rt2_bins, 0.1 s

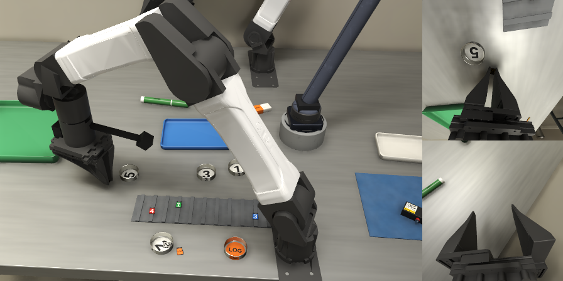R 366 -302 120, 60 20 -77, 66 -67 34, 75. L 409 150 20, 2 -1 -100, 38 92 0, 10. Camera 205 731 617, 0 -76 -65, -100 0 0

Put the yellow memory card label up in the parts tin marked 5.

0 128 128 128 128 128 128 0 123 122 137 125 118 129 232
